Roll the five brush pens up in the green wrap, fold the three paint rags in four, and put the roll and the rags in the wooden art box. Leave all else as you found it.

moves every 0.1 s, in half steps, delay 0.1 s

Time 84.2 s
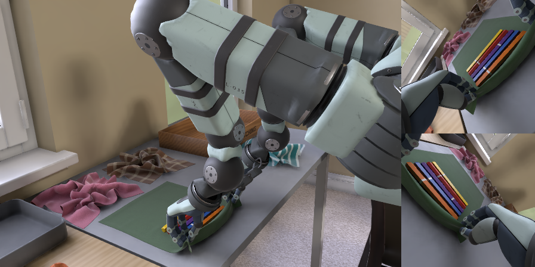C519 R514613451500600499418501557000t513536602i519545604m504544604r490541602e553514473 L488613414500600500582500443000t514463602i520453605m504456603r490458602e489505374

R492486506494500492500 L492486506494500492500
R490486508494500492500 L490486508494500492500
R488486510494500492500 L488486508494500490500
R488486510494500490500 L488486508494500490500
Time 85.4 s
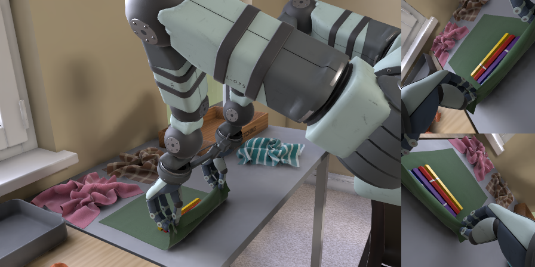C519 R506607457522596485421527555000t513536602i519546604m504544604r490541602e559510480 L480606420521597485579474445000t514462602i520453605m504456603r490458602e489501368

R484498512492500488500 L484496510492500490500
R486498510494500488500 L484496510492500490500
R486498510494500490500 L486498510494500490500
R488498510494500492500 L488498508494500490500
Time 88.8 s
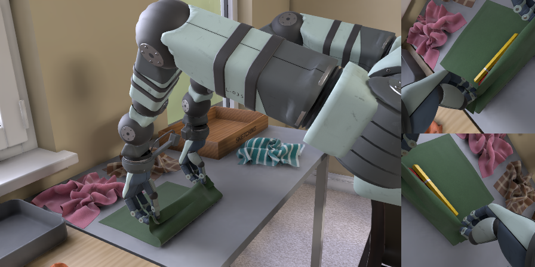C519 R496607464546583468432556547000t513536602i519546605m504544604r490541602e550518472 L470607427546583468568444453000t514462602i520453605m504456603r490458602e490510379

R492504508494500492500 L492504506494500492500
R492506508494500492500 L492506506492500492500
R492508508494500490500 L492508506492500490500i500518492m500505498r500501500
R494508506494498490500 L492508506494500490500i501518492
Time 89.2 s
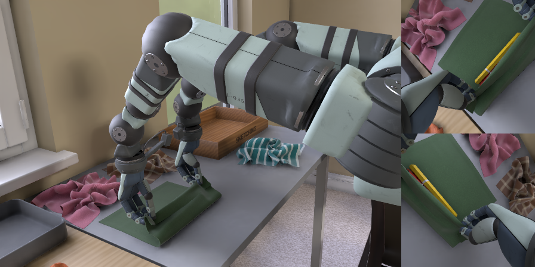C519 R493609466552577463437564544000t513536602i519546605m504544604r490541602e545525465 L467608429552577463564437456000t513462602i515453606m504456603r490458602e491516386

R494506506494498492500 L492508504494500492500t503478488
R494504504496500494500e481550463 L494506504494500492500
R498504502496500494500e485546468 L498504504
R500502500e493532478 L498502502498500496500
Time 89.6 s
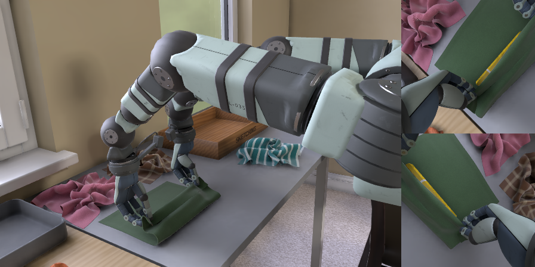C519 R491610468557572461440569541000t513536602i519546605m504544604r490541602e542531460 L466610430557572460559431459000t515462602i519453606m504456603r490459602e493521390

Re496520488
R506500498 L502500500
R506500498
hold
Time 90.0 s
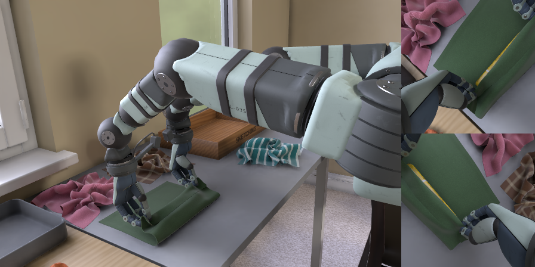C519 R491611468558571460441570540000t513536602i519546605m504544604r490541602e541535457 L465610430558571460558429460000t515462602i519453606m504456603r490459602e493523392

hold
L504498498
R506498498
R508498498
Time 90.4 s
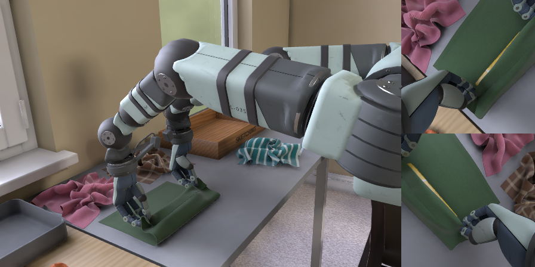C519 R491611468558571460441570540000t513536602i519546605m504544604r490541602e541535457 L465611430558571460558429460000t515462602i519453606m504456603r490459602e493523392

R508498498
hold
R504498498500500500500
hold
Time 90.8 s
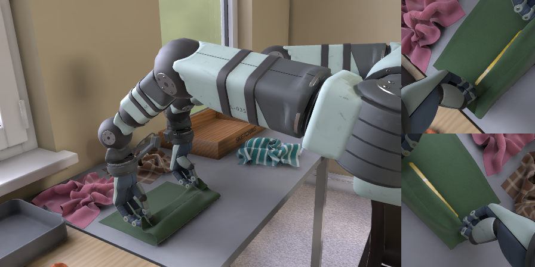C519 R491611467558571460441570540000t513536602i519546605m504544604r490541602e541535457 L465610430558571460558429460000t515462602i519453606m504456603r490459602e493523392

hold
hold
hold
hold
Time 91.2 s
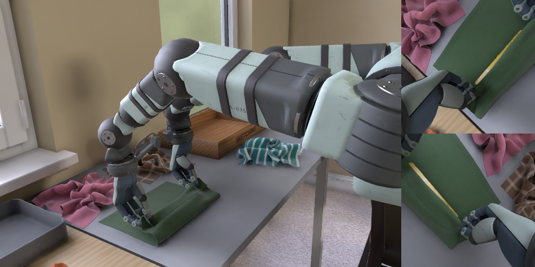C519 R491611467558571460441571540000t513536602i519546605m504544604r490541602e541535457 L465610430558571460558429460000t515462602i519453606m504456603r490459602e493523392

hold
hold
R506498500
hold
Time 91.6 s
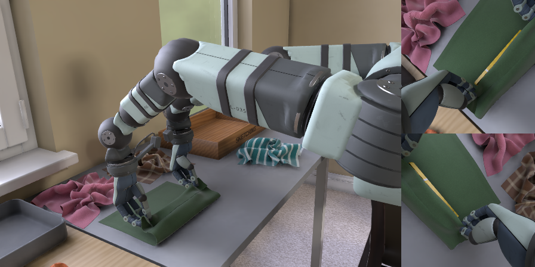C519 R491611467558571460441571540000t513536602i519546605m504544604r490541602e541535457 L465610430558571460558429460000t515462602i519453606m504456603r490459602e493523392

hold
hold
hold
hold
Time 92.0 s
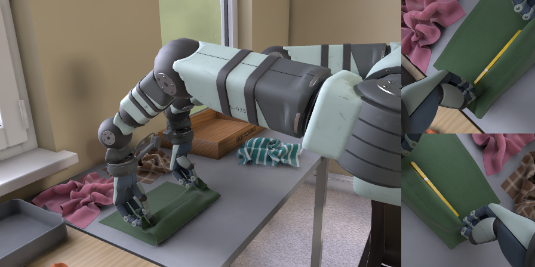C519 R491611467558571460441571540000t513536602i519546605m504544604r490541602e541535457 L465610430558571460558429460000t515462602i519453606m504456603r490459602e493523392

hold
hold
hold
hold
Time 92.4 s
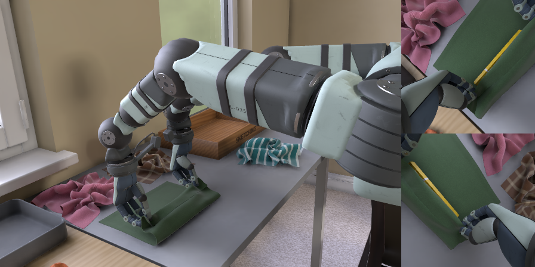C519 R491611467558571460441571540000t513536602i519546605m504544604r490541602e541535457 L465610430558571460558429460000t515462602i519453606m504456603r490459602e493523392

hold
hold
hold
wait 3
R504500500 L500498500502500502500
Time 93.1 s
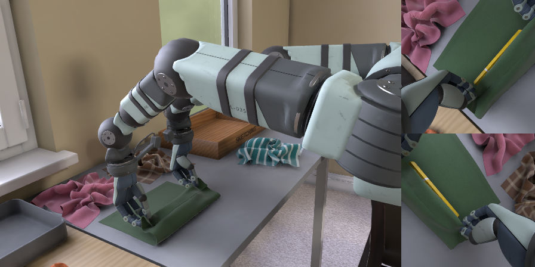C519 R491611467558571460441571540000t513536602i519546605m504544604r490541602e541535457 L465610430558571460558429460000t515462602i519453606m504456603r490459602e493523392

R502500500502500502500 L498500500
R500500502504500504500 L498500502502500504500
R498500504504500506500 L496500504502500506500
R498500504504500506500 L496500504504500506500
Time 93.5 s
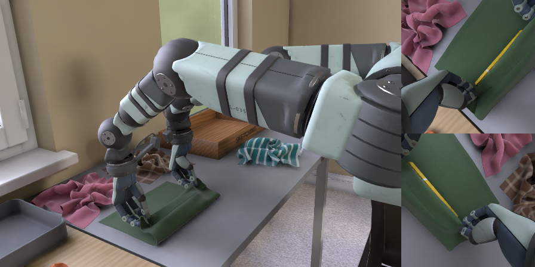C519 R490611468556573461440568541000t513536602i519546605m504544604r490541602e541535457 L464611431556573461560432458000t515462602i519453606m504456603r490459602e493523391

R498500504504500506500 L496502504504500506500
R498500504504500506500 L496500502504500506500
R498500504502500506500 L496500502504500506500
R500500502502500504500 L498500502
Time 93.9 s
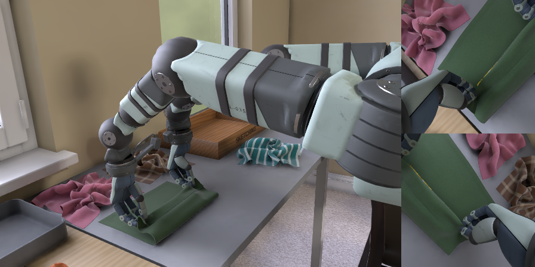C519 R488612469553576463437565543000t513536602i519546605m504544604r490541602e542534459 L462611432553577463563436456000t515462602i519453606m504456603r490459602e492522390

R502500502 L500500502502500502500
R504500500502500502500 L500500500502500502500
hold
hold
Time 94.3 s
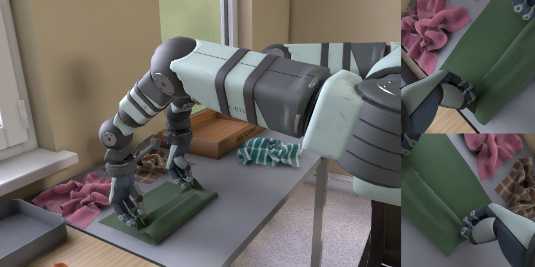C519 R488612470552577464436563544000t513536602i519546605m504544604r490541602e542534459 L462612432552578464564437456000t515462602i519453606m504456603r490459602e492522390

hold
R504498498
Lt501484492i498513494m500502499r499498500
Lt499499499i498502498m500494501r499491500
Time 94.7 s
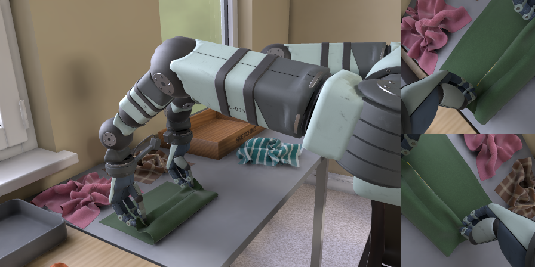C519 R488612470552577464436563544000t513536602i519546605m504544604r490541602e542534459 L462612433552578464564437456000t515462602i519453606m504456603r490459602e492522390

Lt498513502i499492500m500488502r500487500
Lt498517503i499491500m500488502r500490500
Lt499518502i499491500m500491501r501492500
Lt499508501i500496500m500497500r500495500
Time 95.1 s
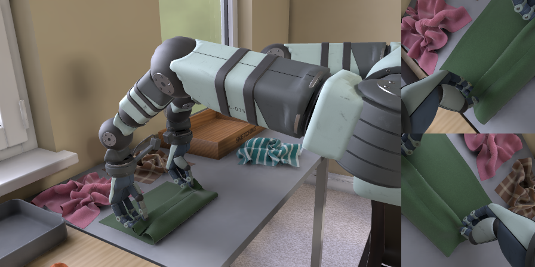C519 R488612470552577464436563544000t513536602i519546605m504544604r490541602e542534459 L462612432552578464564437456015t513474604i518446606m504445605r489447602e492522390

Lt500502500
hold
hold
L494500500t500502500i500498500m500498500r500498500
L486500502t500501500i500499500m500499500
